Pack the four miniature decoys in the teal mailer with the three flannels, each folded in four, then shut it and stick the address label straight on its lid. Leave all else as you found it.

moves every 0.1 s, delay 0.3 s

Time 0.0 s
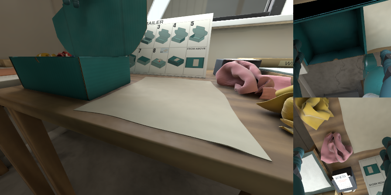C522 R547461300500600501420499560126t500425646i512574647m488574647e594419243 L464464326501600501580500439126t500575645i512426647m488426647e397421294 E537522

hold
E491498
E468493
E435486
E401479
E376474
E363471
E363471
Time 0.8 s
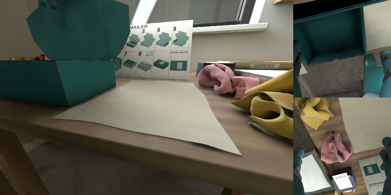C521 R538463306500600501414499551126t500425646i512574647m488574647e591421255 L451466324501600501586500449126t500575645i512426647m488426647e389423284 E528520

E379474
E407480
E443488
hold
hold
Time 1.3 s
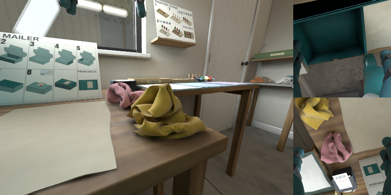C513 R479464312499600501401499484126t500425646i512574647m488574647e552422307 L401467269500600501599500516126t500575645i512426647m488426647e379424199 E488512

hold
hold
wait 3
R500496500e498504503 L500496500e497500500
R500490499e495506506 L500490499e494497501
R500484499e494503506 L500484500e493492502
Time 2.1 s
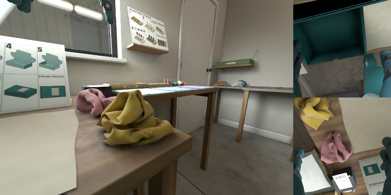C509 R462464306499600500406499466126t500425646i512574647m488574647e534422315 L393467251500600501594500533126t500575645i512426647m488426647e384424178 E480510

R500478500501500500500e493498504 L500479500e493489502
R500473500e493494501 L500474500501500500500e493488504
R500476499e494490500 L500476499e494487503
R500477499e496488499 L500478500e495485503
R500479500e498487499 L500480500e495484503
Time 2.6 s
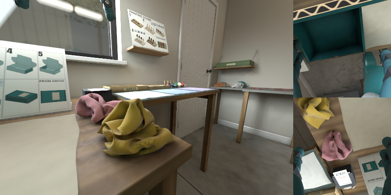C510 R463466308499600501406499465126t500425646i512574647m488574647e533432320 L396470251500600501594500535126t500575645i512426647m488426647e385430179 E480510

R500478500e498486498 L500478500e495484503
R500479500501500500500e498485498 L501479500e495484503
R500479499e499484497 L501479499500500501500e495484503
R500479499e499484497 L500479499e494485503
R500477500e499483496 L500477500e493486504
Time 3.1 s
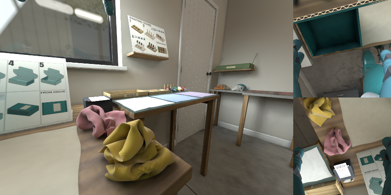C510 R465461305499600501406500466126t500425646i512574647m488574647e533433315 L397465249500600502594499534126t500575645i512426647m488426647e382430179 E480510

R500479500e500483495 L500479500e491489506
R500480500e500483495 L500480500e487496510
R500480500e500484494 L500480500e479512522
R499481500e499485494 L499482500e482511522
R499485501e500487493 L500484502e492495512
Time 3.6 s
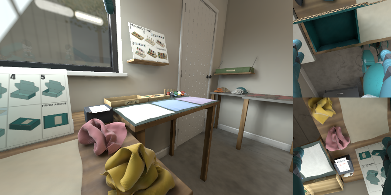C510 R460460305499600502406500466126t500425646i512574647m488574647e527435314 L392464248499600502594500534126t500575645i512426647m488426647e375434180 E480510

R500491502499500500500e502488493 L500490501499500500500e499485500
R500498502 L500496502499500500500e500489500
R499503502499500500500 L500502502e500497501
R499503501 L499503501499500499500
hold
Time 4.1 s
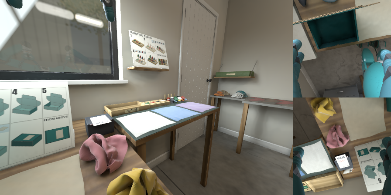C510 R464466304499600501406500467126t500425646i512574647m488574647e531441308 L395469248499600502594500533126t500575645i512426647m488426647e371447187 E480510

hold
hold
E509510
E528535
L500499500 E552565
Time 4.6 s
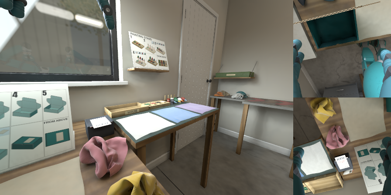C510 R464471304499600500406499466126t500425646i512574647m488574647e532445308 L396474248500600501594499534126t500575645i512426647m488426647e372451186 E480510

E569586
E569586
R500499500 E551563
hold
hold
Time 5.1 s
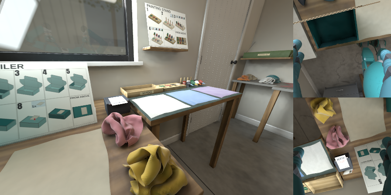C520 R472465306499600501402499479126t500425646i512574647m488574647e539439302 L397468260500600501598500521126t500575645i512426647m488426647e365445202 E490522

hold
hold
hold
hold
hold
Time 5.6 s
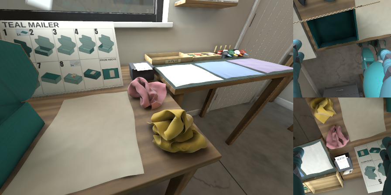C535 R492459311499600501400499499126t500425646i512574647m488574647e557433293 L409462280500600501600499501126t500575645i512426647m488426647e366439230 E500535

B499500505
B498500518
B496500534
B493501549
B492501561
B491501568
B491500570
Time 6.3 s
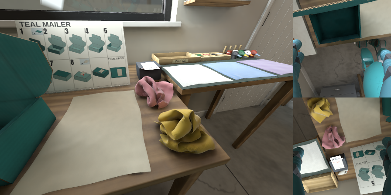C535 R491460310499600501400499499126t500425646i512574647m488574647e558434291 L408463280500600500600500501126t500575645i512426647m488426647e366440232 E500535

B491500569
B491500564
B492501555
B494501543
B497500528
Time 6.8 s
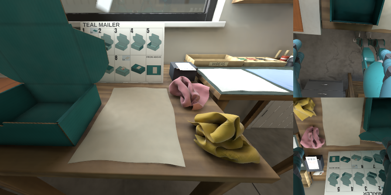C534 R488459313499600501400499497126t500425646i512574647m488574647e556434295 L406462281501600501600499503126t500575645i512426647m488426647e365439233 E500535

B499500512
hold
hold
hold
hold
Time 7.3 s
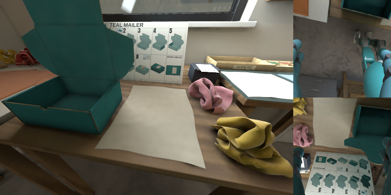C535 R492458311499600501400499500126t500425646i512574647m488574647e556433292 L408461282501600501600499500126t500575645i512426647m488426647e365438232 E500535

hold
hold
hold
hold
hold
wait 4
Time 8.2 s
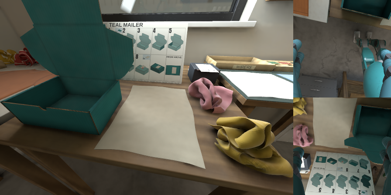C535 R491458311499600501400499500126t500425646i512574647m488574647e556433292 L408461282501600501600499500126t500575645i512426647m488426647e365438232 E500535

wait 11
R504503502501499500500t500504500i500496500m500496500 L507506501500497500500t500496500i500504500m500504500
R509507505501497500500t500512500i500488500m500488500e513500500 L515513501500493500500t500488500i500512500m500512500e500501505
R515512508502496500500e520498499 L522521502500489500500t500488500i500512500m500512500e502503511
R518514509502495500500t500510499i500489499m500489499e524497498 L527524503500486500500t500490500i500511500m500511500e502509518
R519515509502494500500t500507499i500490499m500490499e525498497 L530527503500486500500t500493500i500511500m500511500e505514525
R518515510503494501500t500506500i500489500m500489500e524498497 L530527503500486500500t500494500i500511500m500511500e506514527
R518514510503495501500t500506500i500488500m500488500e524497495 L530527503500485500500t500494500i500511500m500511500e507514527
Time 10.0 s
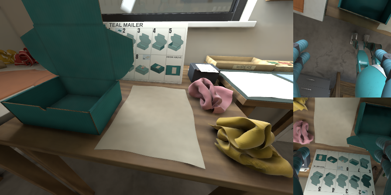C535 R496462313499600503400499496110t500436646i512562647m488562647e561432292 L415468282500600501599500512109t500564646i512438647m488438647e365439234 E500535

R519516510502495500500t500506500i500487500m500487500e523497495 L530527503500485500500t500494500i500511500m500511500e509516527
R519515510503494500500t500507500i500488500m500488500e522496494 L530527503500485500500t500493500i500511500m500511500e511515528
R518516510503494500500t500508500i500488500m500488500e520502496 L530528503500485500500t500492500i500511500m500511500
R517516511503494501500t500509500i500488500m500488500 L529526503500485500500t500492500i500512500m500512500
R516519512503494501500t500509500i500488500m500488500 L529527503500485500500t500491500i500512500m500512500
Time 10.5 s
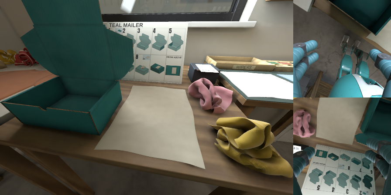C535 R506470319498600508401499485084t500445645i512546646m488546646e574431290 L432483284500600500592500538085t500555646i512453647m488453647e368447249 E500535

R513521514503494501500t500509500i500488500m500488500 L528526503501484500500t500491500i500512500m500512500
R510524515503493501500t500509500i500495500m500495500 L527525502500484500500t500491500i500510500m500510500
R507527516504493501500t500512500i500495500m500495500 L525524502500484500500t500490500i500506500m500506500
R504528517504493501500t500512500i500497500m500497500 L524523502500484500500t500488500i500504500m500504500
R501531518504493502500t500512500 L523522501501484500500t500488500
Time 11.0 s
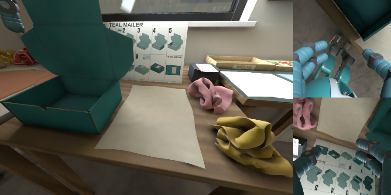C535 R518481327496599513403499474054t500458646i512529647m488529647e588436290 L451497287500600500578500563056t500542646i512469647m488469647e381456266 E500535

R498533519504493502500t500505499i500494499m500494499 L521520501501484500500t500495499i500506499m500506499
R497534520505492502500t500503500i500499500m500499500 L520519501500485500500t500496500i500501500m500501500
R496534520505492502500t500505499i500496499m500496499 L519519501500485499500t500497500
R496534520504493503500t500502500i500502500m500502500 L519520501501484499500i500498500m500498500
R495535520504493503500 L518520501501484500500
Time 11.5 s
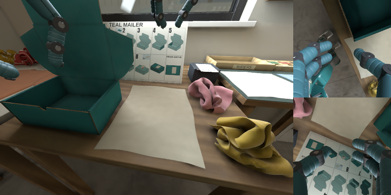C535 R519497337491598519408499461035t500472645i512524646m488524646e591446291 L464509288499600500556500583035t500529646i512476647m488476647e390465277 E500535

R494535520504493502500 L518520501500486500500
R492534519504493502500 L517521501500487500500
R489534517504494502500 L515523501500488500500
R486534516504495501500 L512523501500490500500
R481532513503496501500 L509525500500493500500
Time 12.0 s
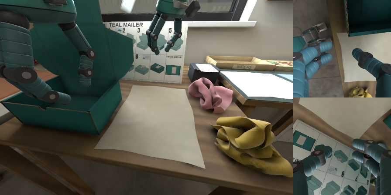C535 R517516348484596525414499449034t500474645i512525646m488525646e589458293 L474520288500600500531500595034t500526646i512475647m488475647e399472283 E500535

R476530511 L505526501500496500500
R473528509 L503527501e501512497
R472527507 L501527501
R473525506 L500525501501500500500
R477522505 L500522500
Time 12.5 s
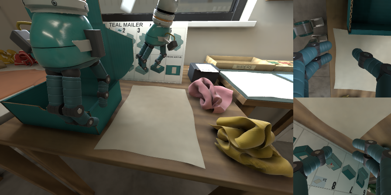C535 R507533355481594527418500443034t500474645i512525646m488525646e580469295 L479533289500600499518501598034t500526646i512475647m488475647e405481284 E500535

R482516504 L501516500
R488511502 L501511500
R494506501 L500506500
L500502500
hold
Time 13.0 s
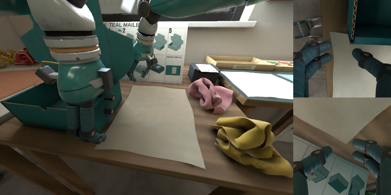C535 R490544357481594528418500442034t500474645i512525646m488525646e560476295 L475544288500600500517500599034t500526646i512475647m488475647e401487281 E500535

hold
R500503500499500499500 L500503500
R499506500497500498500 L500506501
R498509499495500497500 L500510501
R498511500494500496500 L501512501
R498513500493500495500 L501514501
R498512499494500495500 L501513502
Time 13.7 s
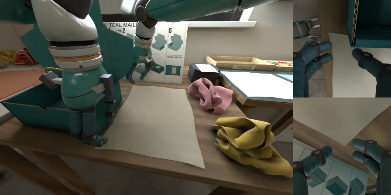C535 R489547357482595526418500442034t500474645i512525646m488525646e556478295 L475546288500600500517500599034t500526646i512475647m488475647e401488280 E500535

R499511499494500496500 L501512501
R499510499495500496500 L501511501
R499508500496500497500 L500508501
R499505500497500498500 L500506501t500501500
R499503500
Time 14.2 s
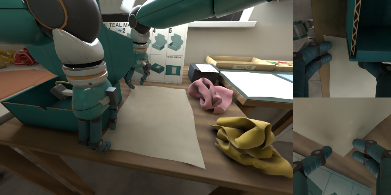C535 R489553356490598514418500442034t500474645i512525646m488525646e543480293 L476553289500600500517500599034t500526646i512475647m488475647e402492279 E500535

Ri500500501 Lt500502500
hold
Ri500501501 Lt500503500
Rt500503501i500498501m500497501 Lt500497501i500504501m500503501
R501502501t500504501i500496501m500496501 L500504500m500504501
Rt500504500 L500503500
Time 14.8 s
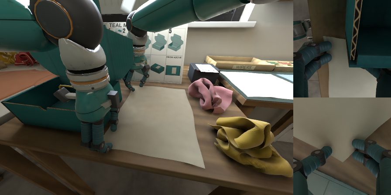C535 R488555355492599510418499442033t500474645i512524646m488525646e534480290 L476555289500600500517500599033t500525645i512475646m488475646e402493279 E500535

Rt500506500i500495500m500494500 Lt500495500i500506500m500505500
Rt500506500i500495500m500494500 Lt500494500i500506500m500505500
Ri500495500m500494500 Li500506500m500505500
R502503502t500506500i500495500m500494500 Lt500499500i500506500m500505500
Rt500506500i500499500m500494500 Li500506500m500505500
Rt500506500m500494500 Li500506500m500505500
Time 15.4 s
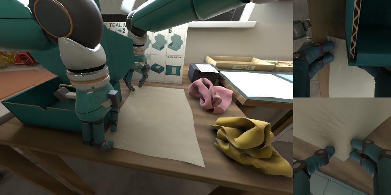C535 R488555355492599509418499442023t500481646i512521647m488519647e534480290 L476554290500600501517499599025t500522646i512481647m488480646e402493279 E500535

R502503502501500499500t500506500m500494500 Li500506500m500505500
Rt500506500m500494500 Li500505500m500504501
Rt500506500i500499500m500494500 Li500505500m500504501
Rt500506499m500494499 Li500505500m500505500
Rt500506499m500493499 Li500505500m500505500
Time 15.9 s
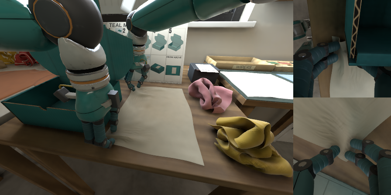C535 R488555355492599509418499442011t500489646i512521647m488511647e534480290 L476554290500600501517499599017t500522646i512489647m488487646e402493279 E500535

Rt500504498i500497499m500496498 Li500505500m500505500
Rt500511494i500490497m500491495 Li500505500m500505500
Rt500518489i500483495m500485492 Li500504500m500505500
Rt500520488i500482494m500483491 Lm500505500
Rm500484492 Lt500494498i500503498m500503499
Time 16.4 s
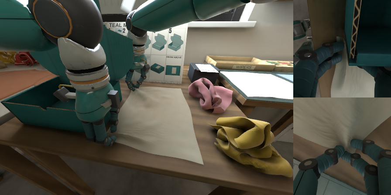C535 R488555355493599510419499442000t500496646i512522646m488504647e534480290 L476554290500600501517499599010t500522646i512496647m488494646e402493279 E500535

Rm500484492 Lt500485495i500509495m500508496
Ri500495498 Lt500477491i500515492m500513493
Rt500514492 Lt500479491i500515492m500513493
Rm500484492 L499501499t500480491m500512493
R500496500 L500498499m500513493
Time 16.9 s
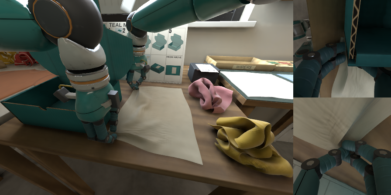C535 R488556356493599510418500442000t500503642i512508642m488503646e534480290 L476555290500600501517499599001t500518645i512501645m488500645e402493279 E500535

R502491499t500514491i500494498m500483492 L501493499
R506486499500499500500 L505486499
R509485498499498500500 L508483499
R511485497498497499500 L512484498
R513486497498496499500t500510493i500495499m500486493e519489506 L514486498
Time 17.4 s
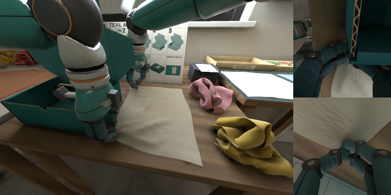C535 R489554356493599510418500442000t500503642i512508643m488503646e536479291 L477553289500600500517500599000t500514644i512503645m488502645e402492279 E500535

R513488498499496499500t500504497i500501501m500492496 L514488498
R513489498499496499500t500498500i500506502m500497498 L512489498
R509492498498497499500t500494501i500509503m500501500 L509492498
R506495499 L506495499
R503499499499499500500
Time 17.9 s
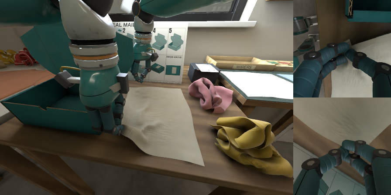C535 R495546355494599508422500438000t500502642i512508643m488502646e547475295 L483545288500600500517500599000t500514644i512503645m488502645e408490283 E500535

Ri500501500
R501500500500500500500m500501500 L500500500
R500500500t500498500
hold
Rt500497501
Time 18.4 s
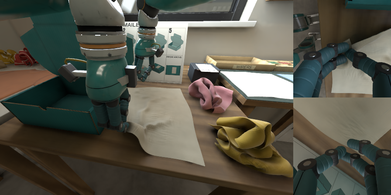C535 R502544355494600506424500435000t500498643i512516646m488503646e554474296 L490543289500600500517500598000t500514644i512503645m488502645e415490287 E500535

Rm500502501
R502501499t500494502i500497501m500505502 L501501499 B500500501
R506501498500501500500 L503501499500501500500 B501499505
R510500498500502500500i500496501 L505500499500502500500 B502499510
R514500497500503500500t500498501i500495500m500501500 L508500499500503500500 B504498514
R517500496500504500500i500494500 L509500497500504500500 B504498517
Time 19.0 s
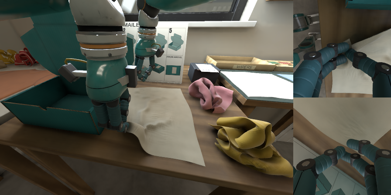C535 R498543354494600507424500435000t500495643i512515646m488505647e551473295 L486542287500600500517500599000t500514644i512503645m488502645e411489285 E500535

R518501495500504500500t500500501i500494500m500499500 L510500497500504500500 B504498519
R518500494500504500500t500496501i500494500m500499500 L509500497500504500500 B505498520
R518500494499504500500t500502498i500496498m500495498 L509500497500504500500 B505498520
R517501495499503500500t500511494i500491495m500488495 L509500498499503500500 B504498518
R514501495500503500500t500520489i500486492m500483491 L507500497499503500500 B503498516
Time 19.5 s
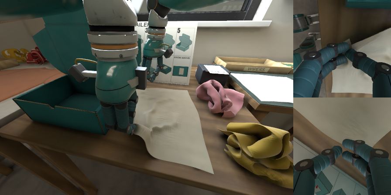C535 R505542353495600507420500440000t500492645i512508647m488507647e560473296 L489542287500600500523500597000t500514644i512503645m488502645e414489288 E500535

R510499496t500518491 L505500497 B503499512
R506500498500501500500t500509496i500494497m500492496 L503500498501501500500 B502499507
Rt500502500i500499500m500498499
R501500500t500496502i500504502m500502501
Rt500496501
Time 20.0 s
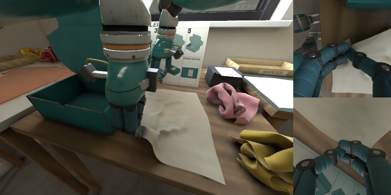C535 R517546353495600508417500444000t500497642i512502644m488501645e573476298 L497545288500600500528500596000t500514644i512503645m488502645e422493291 E500535

hold
Ri500501500
L500501500
Rt500508497i500494497m500494497
Rt500516492i500488494m500488494
Rt500518490i500486493m500486492
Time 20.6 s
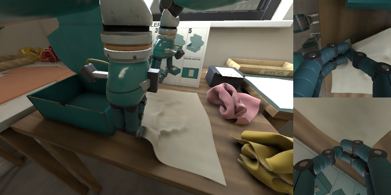C535 R517545347495600507416500446000t500493643i512505646m488503646e573475292 L496544283500600500530500595000t500514644i512503645m488502645e421491287 E500535

Rt500509495i500492497m500491496
R500500500500499500500t500505497i500496498m500495497
R498501500500496500500t500495500i500505500m500504500
R496502499499493499500t500481502i500515501m500514501
R493503498499490499500t500475503i500527502m500528502
R491503498499487499500t500475503m500525502
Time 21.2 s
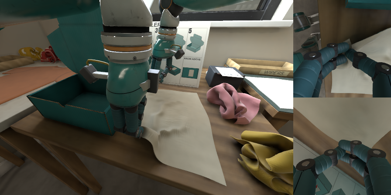C535 R517545347495600507416500445000t500497642i512502644m488501645e573475292 L496544283500600500530500595000t500514644i512503645m488502645e421491287 E500535

R491503498499486498500t500485501m500519501
R492503498499485498500
R491503498499485499500t500498500
R492504498499486499500m500501500
R491504498499486498500t500501500
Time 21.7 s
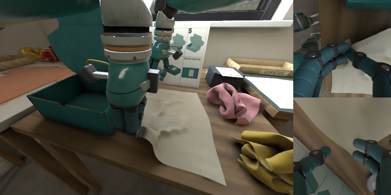C535 R513546347496600505428501430041t500470645i512528646m488527647e568476292 L496544283500600500530500595000t500514644i512503645m488502645e421491287 E500535

R492503499499486498500
R491503498499485499500
R491505498499486499500
R491507498499488499500
R492509498499489499500
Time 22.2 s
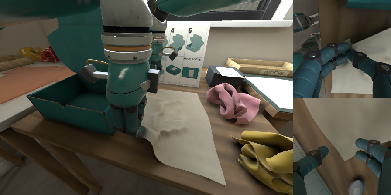C535 R509548346498600502450501414045t500468645i512530646m488531647e562477293 L496544283500600500530500595000t500514644i512503645m488502645e421491287 E500535

R494511498500493499500
R496513498500497499500
R498513499500499500500
R499512500
R500509500
